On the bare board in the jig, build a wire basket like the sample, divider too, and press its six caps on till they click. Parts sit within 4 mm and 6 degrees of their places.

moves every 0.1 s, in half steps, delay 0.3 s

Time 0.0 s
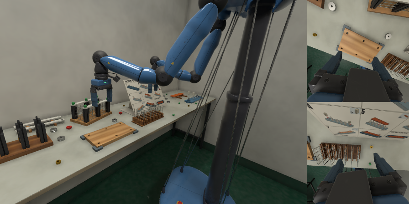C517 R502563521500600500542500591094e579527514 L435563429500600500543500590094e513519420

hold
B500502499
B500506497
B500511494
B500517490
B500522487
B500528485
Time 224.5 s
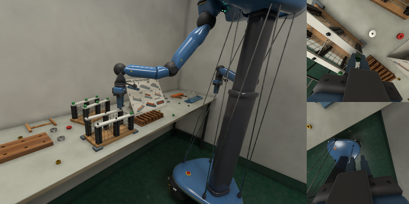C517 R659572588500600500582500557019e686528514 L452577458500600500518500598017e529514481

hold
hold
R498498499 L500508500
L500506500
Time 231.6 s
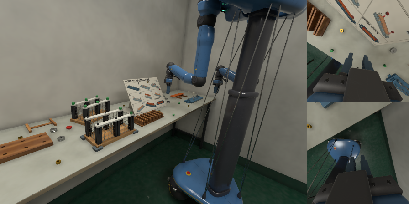C517 R659572588500600500582500557019e686528514 L537572557499600499518502598032e580530493

L567544581
L567544579
L567542579
L566540578
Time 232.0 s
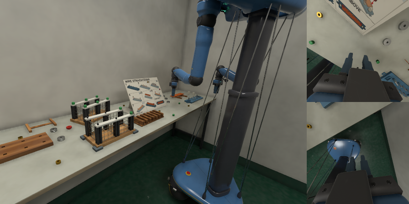C517 R659572588500600500582500557019e686528514 L554582576499600499518502598032e577530501

L563538572
L548528556
L530516535
L513508517
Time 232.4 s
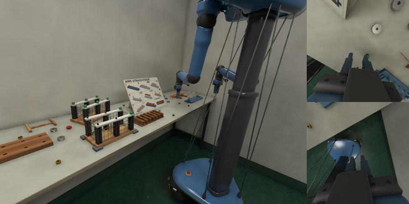C517 R659572588500600500582500557019e686528514 L568592593500600499518501598032e576528515

L503502505
hold
hold
hold
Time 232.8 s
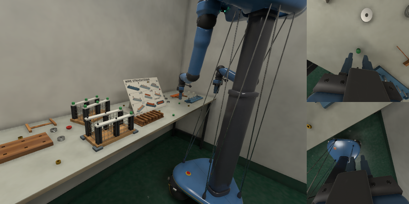C517 R660572588500600500582500557019e686528514 L576596602500600499518501598032e578526523

L500508500
L500516500
L501528502502500499500
L500538500
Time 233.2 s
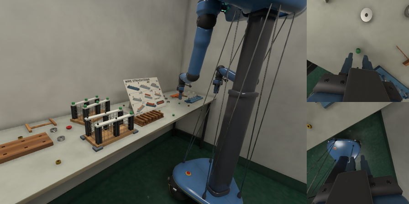C517 R659572588500600500582500557019e686528514 L576596602500600499518501598032e578526523

L498542501
L498538501
L500528500
L500516500502502501468
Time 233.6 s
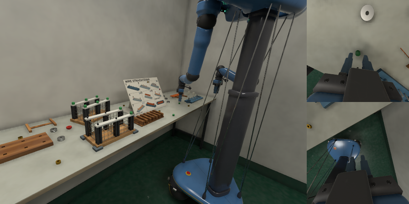C517 R659572588500600500582500557019e686528514 L576602602500600500518500598032e578526524

L501508502
L502504499500500500500
L500500500
hold
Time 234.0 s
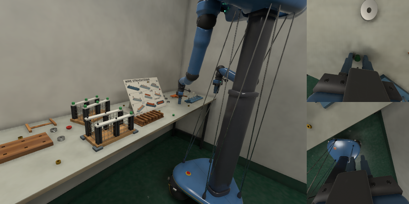C517 R659572588500600500582500557019e686528514 L575609602500600500519500598032e577525526

hold
hold
hold
hold
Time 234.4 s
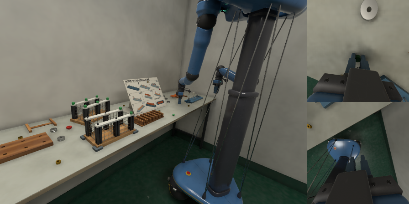C517 R659572588500600500582500557019e686528514 L576609602500600500519500598017e577525526

L500484500
L499466498
L494448491
L487436481
L469436461
L453446440
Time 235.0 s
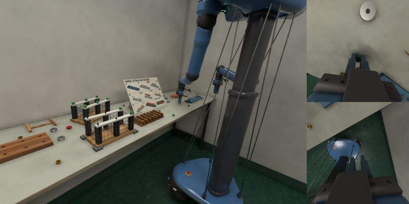C517 R659572588500600500582500557019e686528514 L575607602500600501519499598017e577525525

L441452427
L435456420
L435456418
L437456420
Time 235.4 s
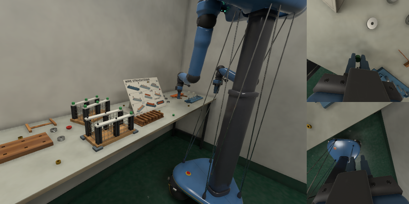C517 R660572588500600500582500557019e686528514 L569592594500600501519499598017e576528514

L437456420
L435458420
L435458420
L435458420
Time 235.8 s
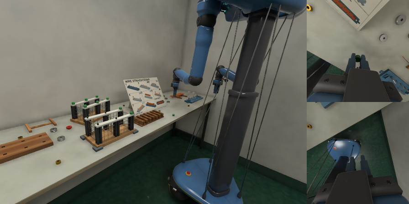C517 R659572588500600500582500557019e686528514 L557583579500600501519499598017e577530499

L432464417
L432472415
L432482415
L429492413
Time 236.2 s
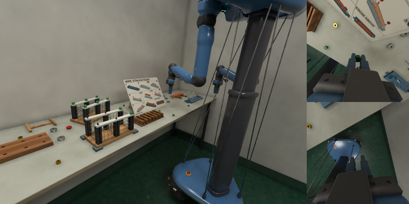C517 R659572588500600500582500557019e686528514 L541573559500600501519499598017e581530491

L429498411
L429500411
L431502411
L432502408
